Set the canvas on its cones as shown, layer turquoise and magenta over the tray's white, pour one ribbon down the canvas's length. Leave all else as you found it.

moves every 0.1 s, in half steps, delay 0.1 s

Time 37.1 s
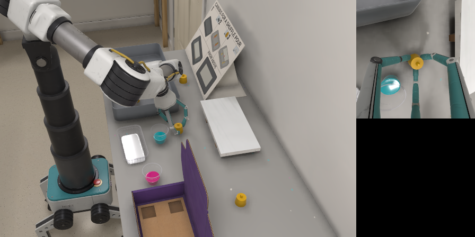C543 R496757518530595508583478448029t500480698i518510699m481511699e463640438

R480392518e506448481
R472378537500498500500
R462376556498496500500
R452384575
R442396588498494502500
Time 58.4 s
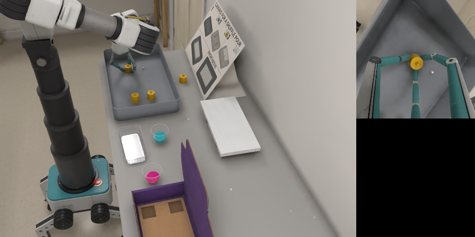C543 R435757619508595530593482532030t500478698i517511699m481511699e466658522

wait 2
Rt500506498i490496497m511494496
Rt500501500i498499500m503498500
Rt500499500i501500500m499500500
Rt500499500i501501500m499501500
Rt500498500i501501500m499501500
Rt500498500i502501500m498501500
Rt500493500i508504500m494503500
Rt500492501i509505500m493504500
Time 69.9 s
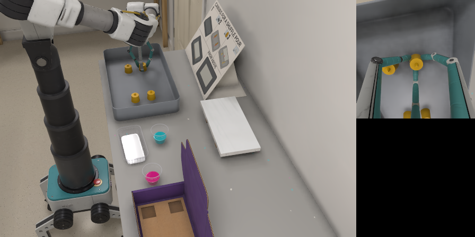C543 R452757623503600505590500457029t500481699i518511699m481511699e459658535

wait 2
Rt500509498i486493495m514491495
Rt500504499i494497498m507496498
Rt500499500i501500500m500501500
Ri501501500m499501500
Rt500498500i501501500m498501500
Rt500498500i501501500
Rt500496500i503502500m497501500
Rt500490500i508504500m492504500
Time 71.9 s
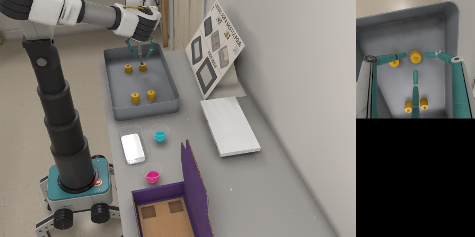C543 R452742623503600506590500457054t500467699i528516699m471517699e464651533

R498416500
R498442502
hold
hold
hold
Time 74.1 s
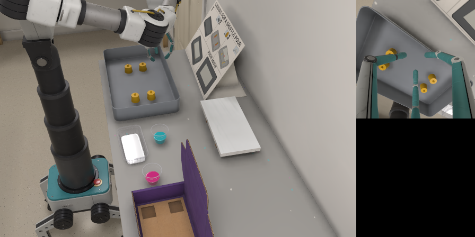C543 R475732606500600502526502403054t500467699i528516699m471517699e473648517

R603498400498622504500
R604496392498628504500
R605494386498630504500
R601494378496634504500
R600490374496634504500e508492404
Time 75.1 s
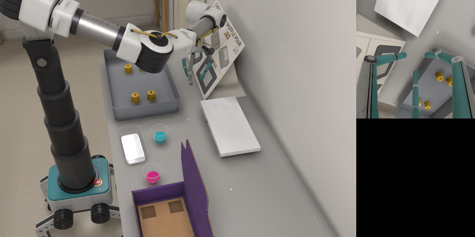C543 R515730558497600502400497496054t500467699i528516699m471517699e477646478

R566480368496622500500
R562478372496616500500
R555476377496610500500
R548476384496602500500e487480432
R541476394496592498500
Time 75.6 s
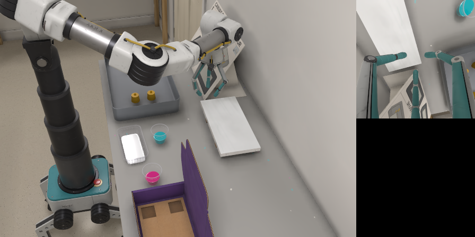C543 R527726534498600501425498566054t500467699i528516699m471517699e474644462

R534478403496584498500
R527478412498574498500
R522480424498564498500
R517482437498552500500
R513486451498542500500
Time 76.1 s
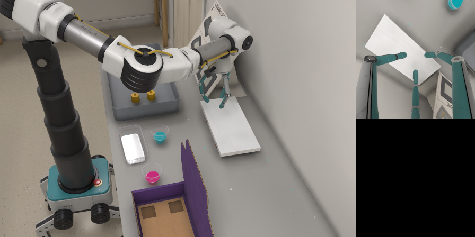C543 R533723517500600500465500594054t500467699i528516699m471517699e471641452

R508490465500530500500
R504492478500520498500
R501494490
hold
hold
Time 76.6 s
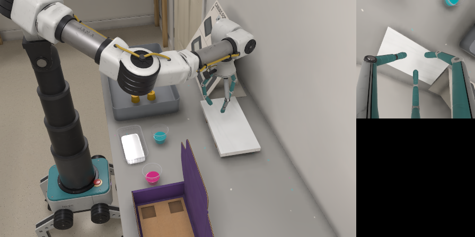C543 R534722512500600500479500598054t500467699i528516699m471517699e470640449

hold
R509510493t500495500i504503500m496502500
R520524486t500489500i509505500m491505500
R537544476t500485500i513508500m487507500
R550560469t500484500i515508500m485509500
R556566464498500500500t500483500i516509500m485509500
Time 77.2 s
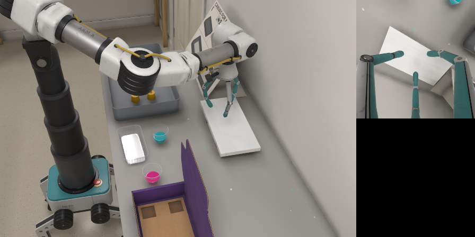C543 R537725510500600500479500598074t500456699i537521699m463521699e470641451

R556568462t500483500i516509500m485509500
R548558467t500483500i515509500m485509500
R537546474t500483500i515509500m485509500
R522528484t500483500i515509500m485509500
Rt500484500i515508500m485508500
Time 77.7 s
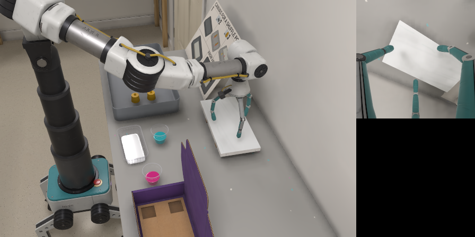C543 R547737503499600500479500598130t500428699i562536700m438536699e472644458

Rt500484500i515508500m485508500
Rt500487500i512507500m488507500
hold
R498496502
hold
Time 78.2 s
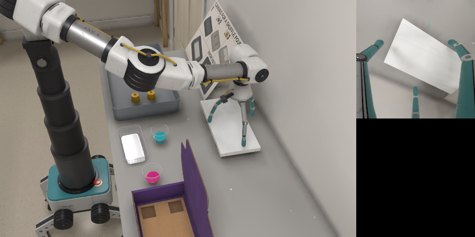C543 R549739502500600499479501598175t500404699i584549700m416549699e472645459

Rt500495498i503502498m496502498
Rt500486493i512507492m488507492
Rt500478488i519511487m481511487
Rt500478486i520511485m481511485
Rm487507490
hold
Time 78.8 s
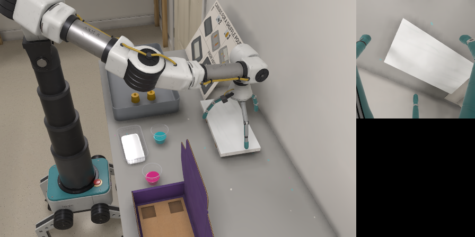C543 R549739502500600499479501598175t500378685i604560685m396560685e473645459

hold
hold
R498518502t500503502i497499501m503499501
R496538502t500510505i492496505m508496505
R496558502502500500500t500513507i489494507m511494507
R496564500t500500499i498499501m501499501
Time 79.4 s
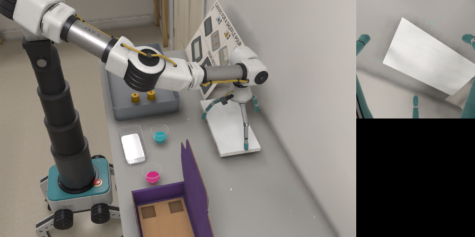C543 R549742502500600499479500598175t500383687i603559685m398559685e473646460

R496562502t500507503i489494506m510494506
R496552502t500501500i499500500m501499500
R498534502t500507504i494496504m507496504
Rt500508504i492495504m509495504
Rt500512505i486492506m514492506
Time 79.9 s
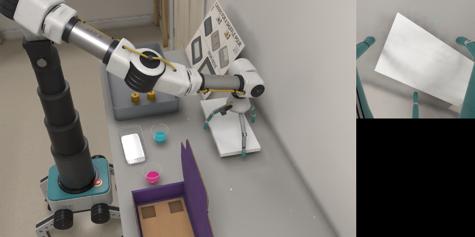C543 R549753502500600500479499598175t500392691i592553691m408553692e472651465

Rt500497499i504502499m496502499
Rt500495498i505503498m495503498
Rt500492497i510505496m490506496
hold
Rt500498500
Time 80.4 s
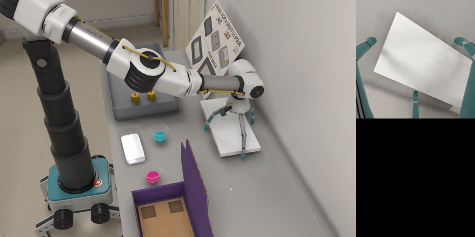C543 R549753502500600500479500598175t500390690i595555690m405555691e472651466

Ri501501500
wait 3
Rt500507504i495497504m505497504
Rt500513507i490494507m509494507
Rt500513508i489494508m510494508
Rt500510505i489494506m510494506
Rt500510502i490494503m511494503
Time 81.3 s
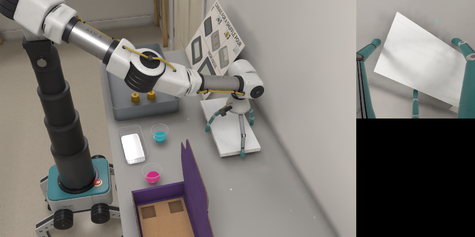C543 R549753502500600500479500598175t500401698i588551697m412551697e472651466

Rt500511500i490494501m511494501
Rt500500501i498499501m503499501
Rt500506503i487493505m513493505
R496494502t500515505i475487508m525487508
Rt500522504i468483507m531483507
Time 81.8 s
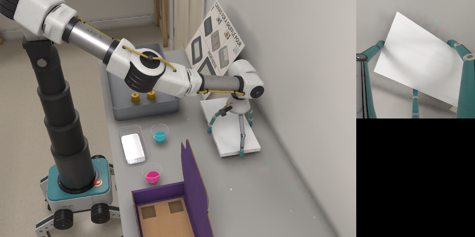C543 R549753502500600500479500598172t500409701i581545700m419546700e472651465

Ri469485506m531485507
Rt500518504i469486506m531486507
Ri468486506m533487506
Rt500515503i468487506
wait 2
R496474502i467488506m533488506
R492450497
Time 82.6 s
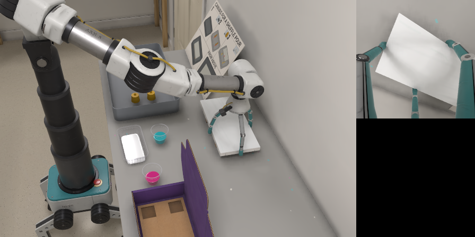C543 R548753502500600500479500598166t500415702i580544700m420544700e472651465

R482432484t500514503i468489506m533490506
R463426470
R431432465
R403438470i467490506
R376450489
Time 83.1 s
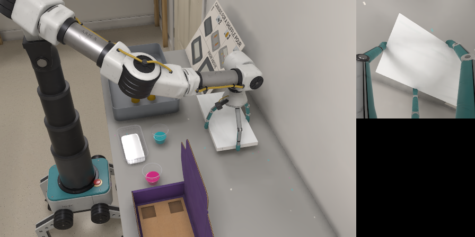C543 R541741497501600500479500598166t500415702i580545700m420545700e468646450

R360462509t500513503m533490506
R356474533
R356482549500498502500
R359488561i466490506m534490506
R360492568
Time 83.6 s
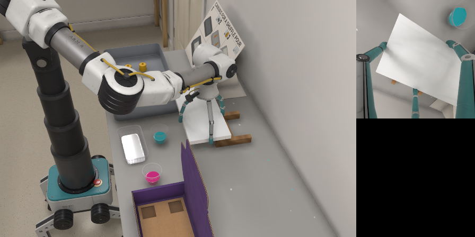C543 R515736502501600500478501598166t500416702i580545700m420545700e459645435

R362496570t500511502i466491506m534491506
R362496570502498502500
R364498572
R365496574e495520508
R369496579e502524520
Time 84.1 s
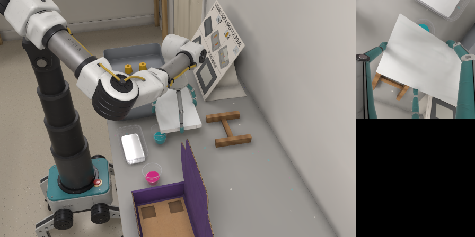C543 R490736516501600500477501597166t500416702i580546700m420546700e457649435

R372496585t500509502i465491506m535491506e508530535
R381496596e515538552
R388498605502498502500e519544568
R401498616e523548587
R413498623e525550603
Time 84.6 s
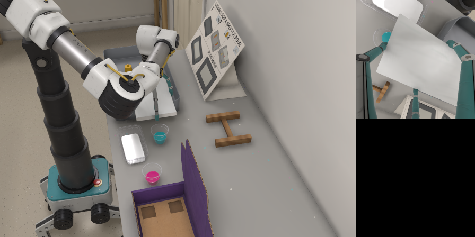C543 R470736532500600500477500597166t500416702i580546700m420546700e459654443

R428496633t500508502i464492506m536491506e526548619
R441496639e525544629
R455496644t500507502e520536637
R467498645i463492506
R478506636502498500500m536492506
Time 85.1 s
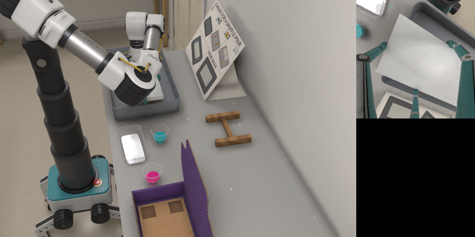C543 R457736560500600500477500597166t500416702i580546700m420546700e465665472

R483518621
R489534587t500506501m537492506
R492544553i463493506
R495536526
R497522510
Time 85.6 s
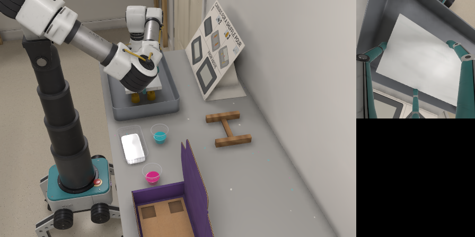C543 R455742576499600500476500597166t500416702i580546700m420546700e464669488

hold
Ri463492506
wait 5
R498498502
hold
hold
R498500502
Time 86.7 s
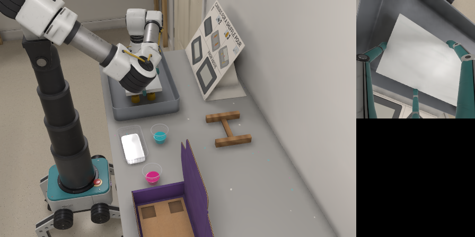C543 R455744576500600500476500597166t500416702i580546700m420546700e463669487

R498504502
R498510500
R498512500
R498514500
R498514498t500505501
R498514498
